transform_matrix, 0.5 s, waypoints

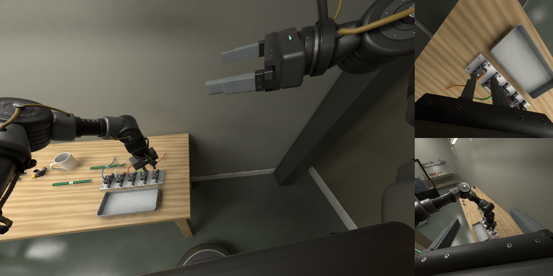R 388 -82 1526, 41 86 -29, 91 -41 7, 110. L 545 219 995, 0 1 -100, -50 86 1, 30. Base. Head -9 47. Camera 129 -13 1625, 68 -11 -73, -16 -99 0
right matrix: 0.058 0.910 0.411 0.388 0.294 -0.409 0.864 -0.082 0.954 0.070 -0.291 1.526; gripper: 0.110
left matrix: -0.863 -0.505 -0.005 0.545 -0.505 0.863 0.005 0.219 0.001 0.007 -1.000 0.995; gripper: 0.030
base: 0.000 0.000 0.000
head: -0.160 0.814

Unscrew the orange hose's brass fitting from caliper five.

right matrix: 0.058 0.910 0.411 0.388 0.294 -0.409 0.864 -0.081 0.954 0.070 -0.291 1.526
left matrix: -0.854 -0.520 0.001 0.559 -0.520 0.854 -0.005 0.225 0.002 -0.005 -1.000 0.920
